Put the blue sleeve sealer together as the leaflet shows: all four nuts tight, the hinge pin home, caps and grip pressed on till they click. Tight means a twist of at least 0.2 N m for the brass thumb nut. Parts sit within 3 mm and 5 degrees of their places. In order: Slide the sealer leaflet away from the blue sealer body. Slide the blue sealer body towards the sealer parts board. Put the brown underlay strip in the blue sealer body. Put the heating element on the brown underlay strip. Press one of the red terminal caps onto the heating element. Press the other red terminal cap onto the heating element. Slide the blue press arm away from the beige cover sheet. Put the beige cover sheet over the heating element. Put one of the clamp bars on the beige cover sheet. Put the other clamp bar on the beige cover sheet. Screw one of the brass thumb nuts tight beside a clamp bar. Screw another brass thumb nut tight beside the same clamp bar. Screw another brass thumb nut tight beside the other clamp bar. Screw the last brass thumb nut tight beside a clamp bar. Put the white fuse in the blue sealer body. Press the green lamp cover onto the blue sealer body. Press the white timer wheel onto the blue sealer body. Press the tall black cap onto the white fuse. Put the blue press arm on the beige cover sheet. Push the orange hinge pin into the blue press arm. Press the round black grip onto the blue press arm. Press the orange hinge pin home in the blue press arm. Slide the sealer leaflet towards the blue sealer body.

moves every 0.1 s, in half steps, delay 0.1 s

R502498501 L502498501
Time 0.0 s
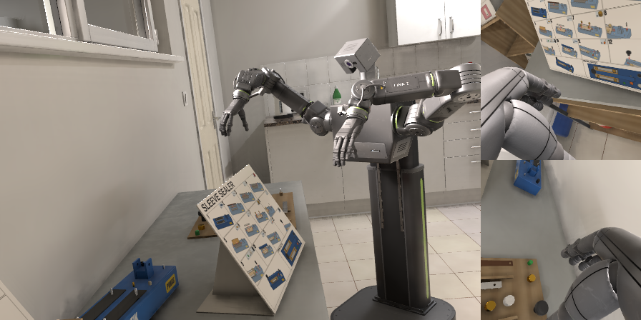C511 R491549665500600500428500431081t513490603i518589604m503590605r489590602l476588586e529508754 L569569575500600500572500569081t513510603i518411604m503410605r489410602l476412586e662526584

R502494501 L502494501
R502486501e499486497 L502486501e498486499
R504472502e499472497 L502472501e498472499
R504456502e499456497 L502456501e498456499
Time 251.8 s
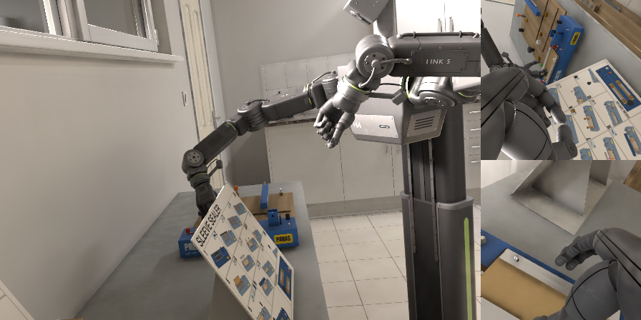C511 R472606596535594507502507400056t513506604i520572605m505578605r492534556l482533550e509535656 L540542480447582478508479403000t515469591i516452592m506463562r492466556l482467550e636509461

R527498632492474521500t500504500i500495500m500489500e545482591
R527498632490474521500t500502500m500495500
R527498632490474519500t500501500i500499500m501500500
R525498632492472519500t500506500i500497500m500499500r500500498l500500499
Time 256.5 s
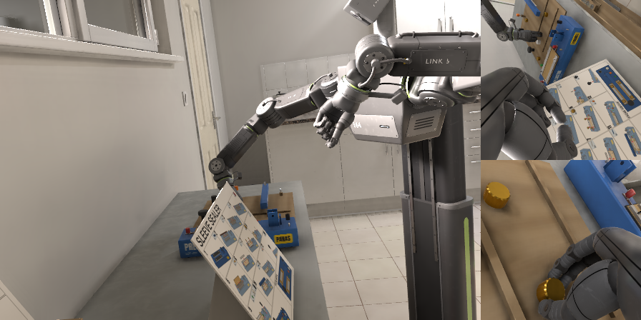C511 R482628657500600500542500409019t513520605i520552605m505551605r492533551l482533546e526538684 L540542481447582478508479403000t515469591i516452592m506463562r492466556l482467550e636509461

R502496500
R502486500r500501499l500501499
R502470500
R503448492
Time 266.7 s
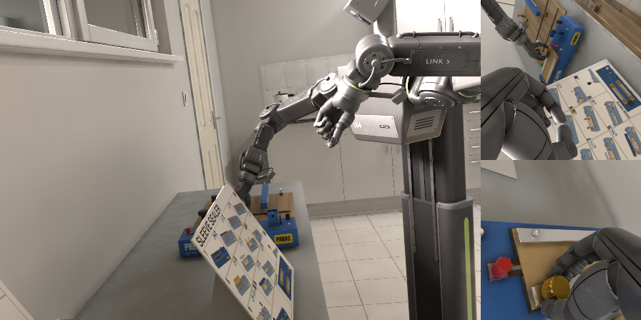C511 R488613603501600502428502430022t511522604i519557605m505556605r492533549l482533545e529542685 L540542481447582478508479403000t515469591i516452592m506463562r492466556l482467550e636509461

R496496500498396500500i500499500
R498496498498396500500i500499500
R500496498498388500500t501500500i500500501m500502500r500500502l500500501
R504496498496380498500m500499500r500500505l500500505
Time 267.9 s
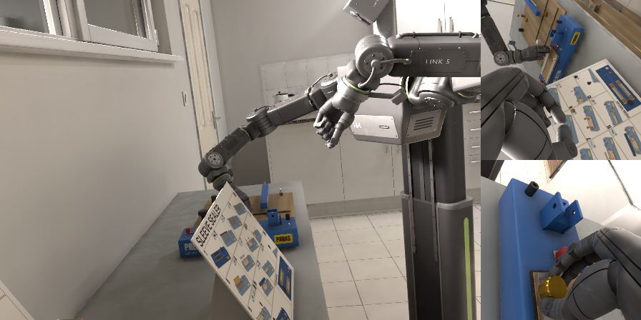C511 R487612603500600499576500434018t512523604i520555605m505553605r492533554l482533549e516544666 L540542480447582478508479403000t515469591i516452592m506463562r492466556l482467550e636509461

R502498500502508500500r500500498l500500498
R502496500502518500500r500500498
R502498502500548500500r500500498l500500498
R502498502500582500500
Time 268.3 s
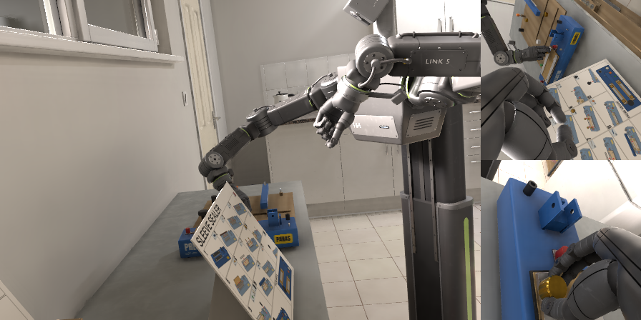C511 R487612603500600500573500432017t512524604i520554605m506553605r492533552l482533546e516544667 L540542480447582478508479403000t515469591i516452592m506463562r492466556l482467550e636509461

R502498502500610500500r500500498l500500498e538474570
R502498502500622500500
R502498502500620502500
R502498502498612502500t504515496m499495498r500501498l500501499
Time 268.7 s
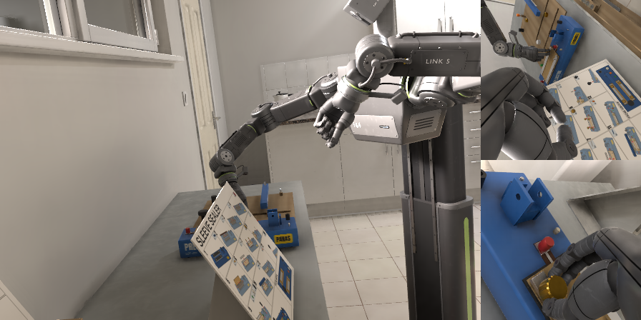C511 R487612603500600501525501403017t510524604i520553605m506553605r492533550l482533544e521540677 L540542481447582478508479403000t515469591i516452592m506463562r492466556l482467550e636509461

R502498502498606502500
R504498502496602500500
R504498500498604500500
R504498500498610502500t505514496r499501499l500501499
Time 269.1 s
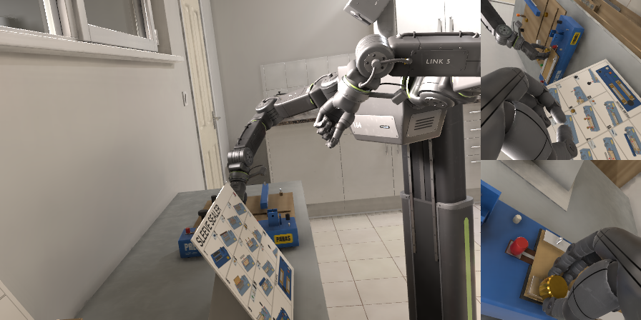C511 R487612603501600502461502408016t511525604i520554605m505553605r492534548l482534543e526537684 L540542480447582478508479403000t515469591i516452592m506463562r492466556l482467550e636509461

R502498500498618504500
R500498500498624504500
R500496500498624504500t505512496r500501500
R500496500500564502500t502506498i499497499m500498499
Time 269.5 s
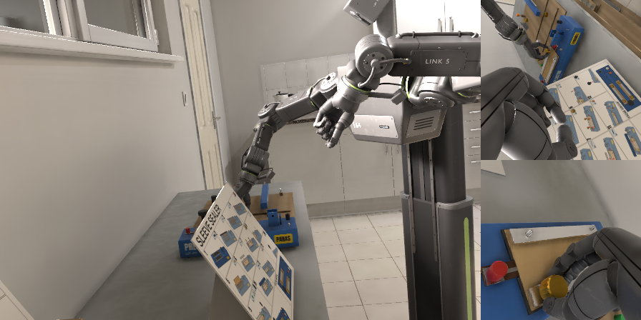C511 R487612603501600500412501452016t511525604i520554605m505553605r491535547l482535543e527543683 L540542481447582478508479403000t515469591i516452592m506463562r492466556l482467550e636509461

R500498498500478502500t499500500i500501500m500501500r500499500
R502498498502404502500t499500500m500502500r500499500
R504498500500372500500t500499500i500502500m500503500
R502498502498372500500t500499500i500502500m500503500e498446518
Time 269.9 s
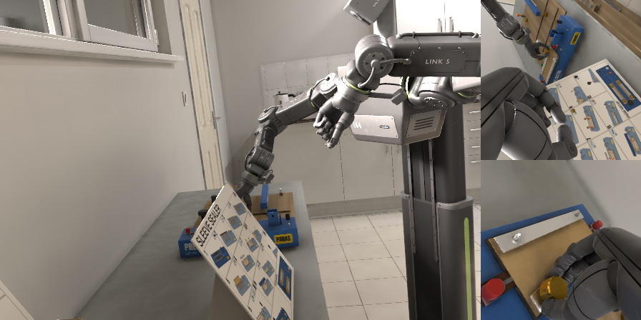C511 R487612603501600501409501458020t511522604i520555605m505554605r492535547l482535543e527545682 L540542480447582478508479403000t515469591i516452592m506463562r492466556l482467550e636509461

R500498502496384500500t500497500i500503500m500502500
R496496502496394502500m500502500
R496496502498396500500m500501500r500500501l500499501
R498496500498394500500t501499500r500498502l500500502
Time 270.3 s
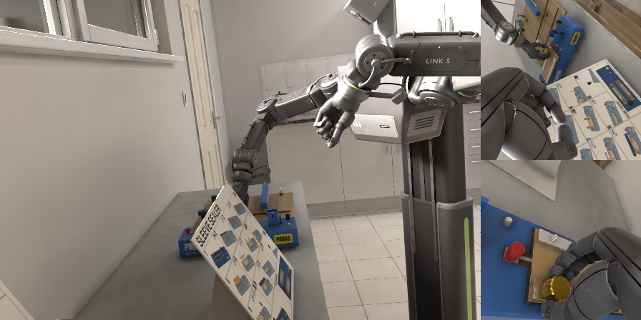C511 R488613603500600501459501409025t511521604i520558605m505558605r492534547l482535543e526537684 L540542480447582478508479403000t515469591i516452592m506463562r492466556l482467550e636509461

R500496498498386498500r500499505l500499503
R502496496498374498500t502500500r500500504l501498505
R504496498498364498500t501505500i500495500m501495500r500501506l501498506e448530417
R504498498498360498500t501505500e443518404
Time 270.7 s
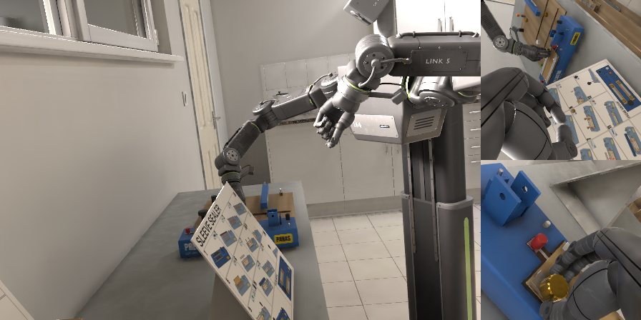C511 R487612603499600501524501403026t512520604i520559605m505558605r492533551l482534546e521539677 L540542481447582478508479403000t515469591i516452592m506463562r492466556l482467550e636509461

R504496500500402498500i500495500m500495500
R502496500500490498500t500501500i500499500m500499500
R502498502502572500500t499508498i499497499m500498499r500500499l500500499
R502498504502622500500t500514496i499495498m500496498r500500497l500500498e543476578
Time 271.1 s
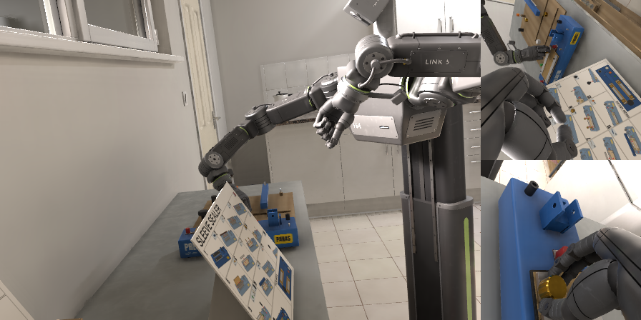C511 R487612602500600500574500432020t513522605i520555606m505554605r492534555l482533550e515541667 L540542480447582478508479403000t515469591i516452592m506463562r492466556l482467550e636510461

R502498504500632500500t501516495i499493498m500494497
R502498502498626500500l501500498
R502498502498616500500t504514496i499491497m499493497r500500498l501500498
R502498500498606500500r500500498
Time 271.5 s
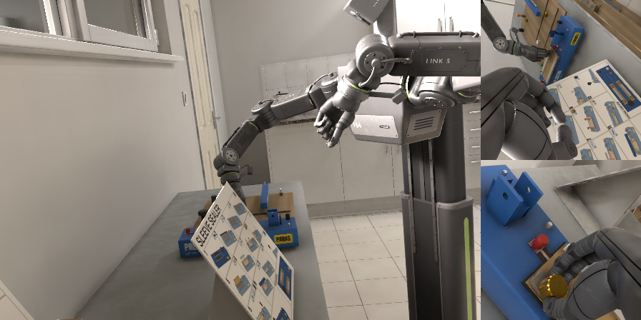C511 R487613603500600502510502400017t510525604i521555605m506554605r492534553l482533548e522537679 L541542481447582478508479403000t515469591i516452592m506463562r492466556l482467550e636509461

R504496500498598500500r500500498l500500498e514488518
R506496499498594500500
R504498500498604502500t505514496m500495499r500500498l500500498
R504498500498622502500
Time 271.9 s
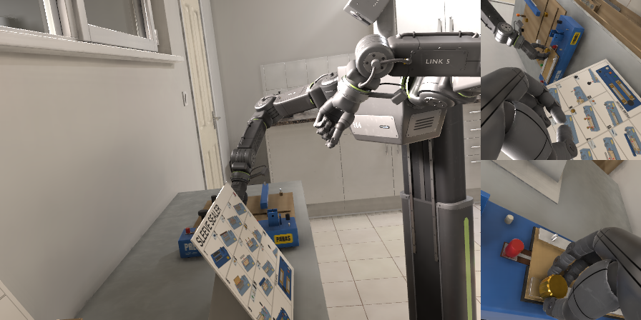C511 R487613603501600501451502413016t510525604i521555605m504553604r492534551l482533546e526535684 L540542480447582478508479403000t515469591i516452592m506463562r492466556l482467550e636509461

R502496498498634504500
R502496498498634504500t505511497i498492498r500500499l500500499
R500496498498566504500t502505499i499497499m500498499
R500496498500476502500t499500500i500501500m500501500r500500501l500500501e501488506
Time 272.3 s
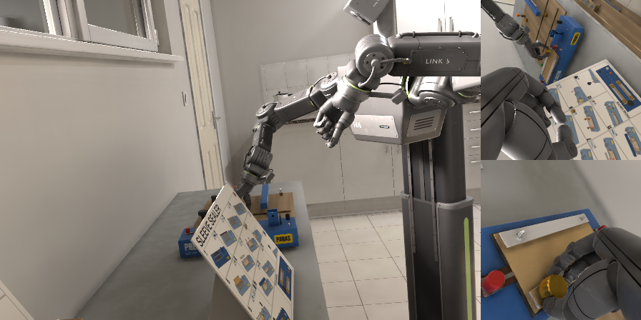C511 R487613603501600500405501468016t511525604i521555605m504553605r492534549l482533545e525543681 L540542481447582478508479403000t515469591i516452592m506463562r492466556l482467550e636509461

R502498498502402502500t500499500r500500501l500500501
R504498500500370500500t500499500i500502500m500502500
R502498502498374500500t500499500i500503500m500502500e500450516
R500496500496388500500t500498500m500502500
